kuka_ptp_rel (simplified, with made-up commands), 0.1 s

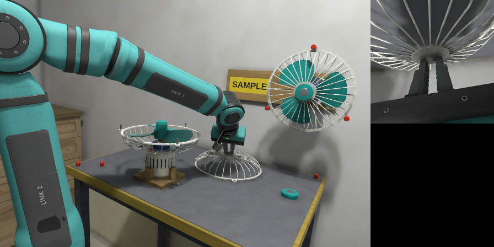R joints 22 -14 123 36 44 -60, 600 -122 916, 61 19 -77, -29 96 1, 13. Camera -216 -491 1185, 80 56 -20, 58 -81 6

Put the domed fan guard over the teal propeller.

PTP_REL {A1 0.29, A2 -0.33, A3 -1.50, A4 -0.15, A5 1.77, A6 0.29}
GRIP(0.0)
